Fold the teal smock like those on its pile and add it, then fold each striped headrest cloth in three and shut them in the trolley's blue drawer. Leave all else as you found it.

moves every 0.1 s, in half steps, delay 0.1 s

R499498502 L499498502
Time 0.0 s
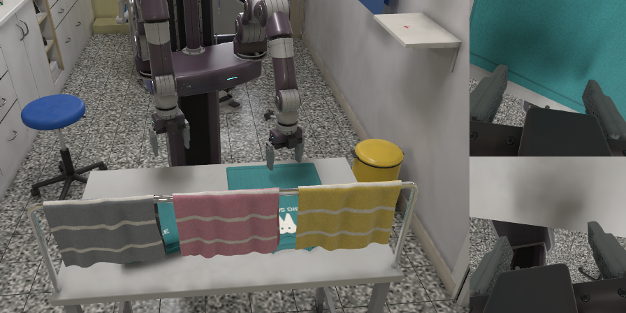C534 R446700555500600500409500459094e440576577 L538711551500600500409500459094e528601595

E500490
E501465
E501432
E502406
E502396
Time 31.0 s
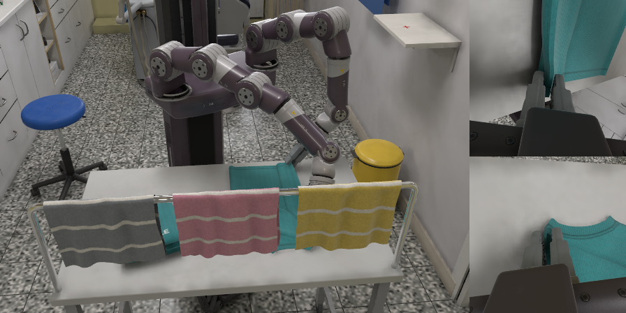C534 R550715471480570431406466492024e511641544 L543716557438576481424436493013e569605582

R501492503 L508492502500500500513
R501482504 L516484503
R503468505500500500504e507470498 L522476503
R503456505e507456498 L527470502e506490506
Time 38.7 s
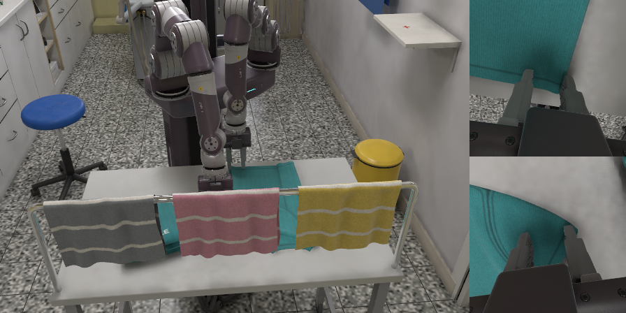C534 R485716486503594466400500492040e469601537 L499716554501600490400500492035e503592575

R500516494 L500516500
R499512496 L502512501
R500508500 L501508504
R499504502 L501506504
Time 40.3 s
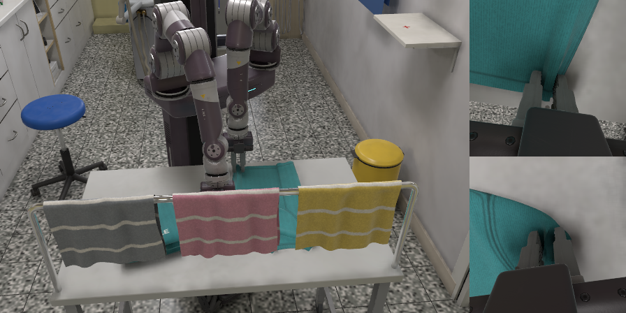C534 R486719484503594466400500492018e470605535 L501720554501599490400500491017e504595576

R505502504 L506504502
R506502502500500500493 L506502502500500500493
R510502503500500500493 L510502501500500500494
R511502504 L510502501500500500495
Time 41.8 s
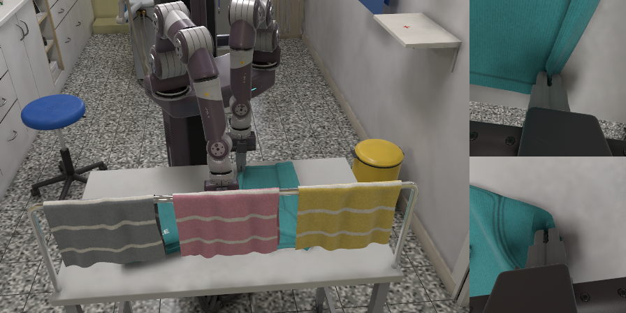C534 R490715485503594466400500492004e472602536 L503719554501599490400500491004e506595576

R522454505 L503484503
R528454505 L505482504499500504500
R534456505499500502500 L507482504499500508500
R542460505497500503500 L510484503499500510500
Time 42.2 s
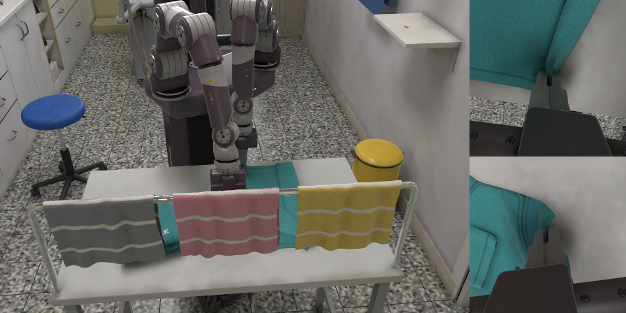C534 R496707485502594466400499492004e475594538 L504716554498599490400497491004e508591576

R547466504497500503500 L511486504499500510500
R549472505497500503500 L511486504500500513500
R551476506496500505500 L511488504499500516500
R551484506496500507500 L513492504498500518500
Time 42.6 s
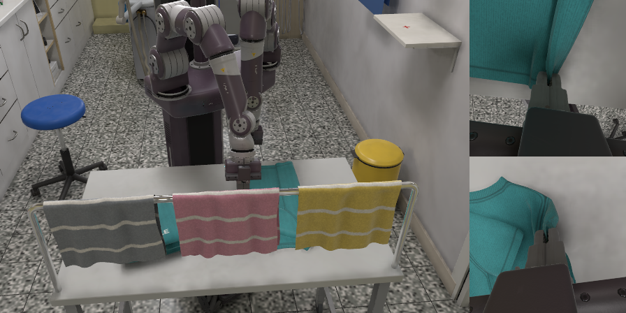C534 R507700486499593463400496492004e480592541 L507713554487598489401486492004e514589576

R552490508494498506500 L514494502498500520500
R553496506493498508500 L511496504499500523500
R551504506492498512500 L511498504498500527500
R551512506492500512500 L511502504497500529500
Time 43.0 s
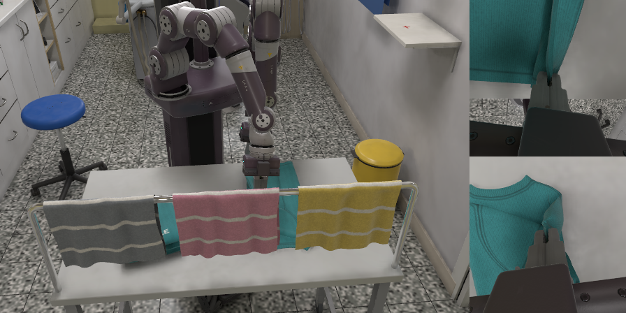C534 R518700487492590458401487492004e488595544 L509712554470595487405469492004e524589575

R549518505492500512500 L511504504497500529500
R544524506491498514500 L510506503497500529500
R541528504491498516500 L508506502498500527500
R536530505491498516500 L505508504498500527500
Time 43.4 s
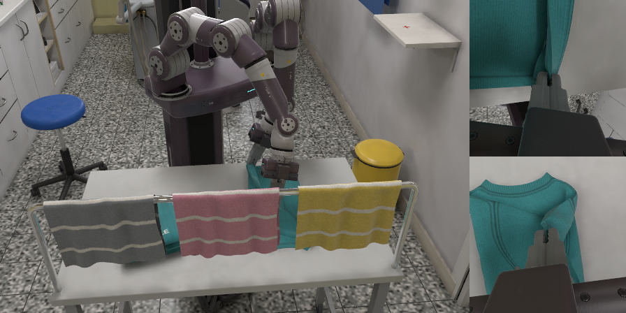C534 R528706488482586453403476492004e498605545 L511714555452586486413451493004e536595573

R530530503491498514500 L503508503498500525500
R524528503491496514500 L499508502499498523500
R520526502494496513500 L499506502498498518500
R514522502494498513500 L499506502499500516500
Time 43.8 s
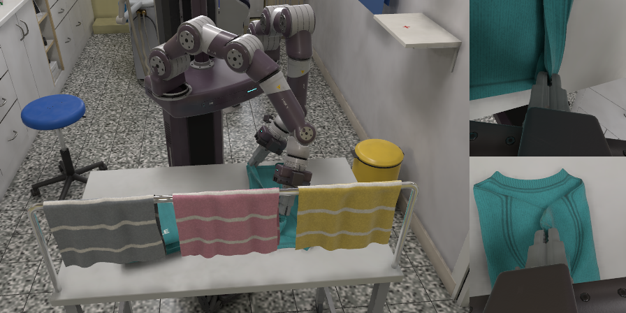C534 R533712488475582449406467492004e505616547 L512715555440579485421439493004e544602571

R510518503494498513500 L499506502499500516500
R504510501
hold
hold
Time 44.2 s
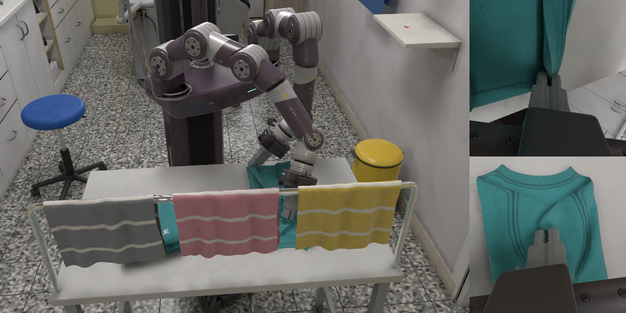C534 R534715489471579446408461492004e508621547 L512716555435574484426433493004e547605571

hold
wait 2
L498498499
R499498502
hold
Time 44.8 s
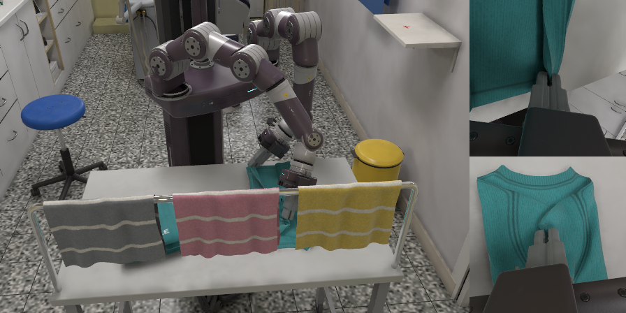C534 R534714489471579446408461492004e508621547 L512716555435574484426433493004e547605571

L497500501
hold
R497498501500500500518 L497498501500500500516
R485494500 L489490501
R475488500500500500526 L481484500500500500526
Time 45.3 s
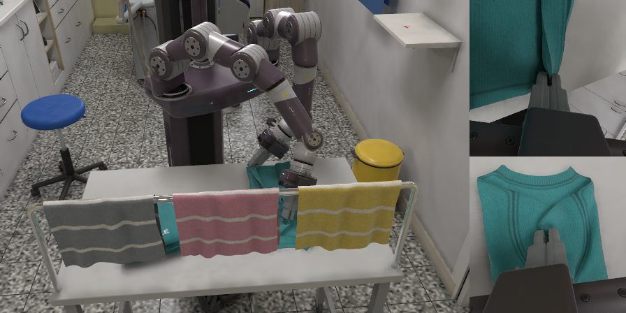C534 R534714488471579446408461492022e507621547 L511716555435574484426433493020e546604571

R475488500 L483484501
R483490501 L487490502
R492496499 L494494500
R497496501 L500494500
